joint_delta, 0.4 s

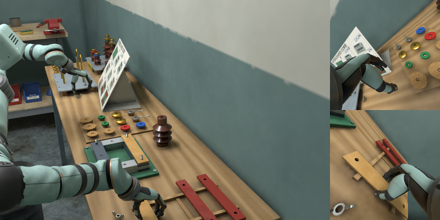R joints 41 109 -41 124 74 -45 68, 496 -384 818, 2 0 -100, 100 1 2, 34, tips 13 16 104, 18 62 105, 3 62 105. L joints 121 118 -92 136 -127 83 -141, 453 364 951, 0 0 -100, -97 -25 0, 53, tips 13 -7 104, 17 -72 105, 3 -72 105. Torso joints 124. Base. Camera 250 -1147 1493, 34 85 -40, 93 -37 -2

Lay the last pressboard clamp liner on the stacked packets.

R520527518510561483481485t502524493i499483496m500491497 L500501500500500500500501t500500500i500500500m500500500
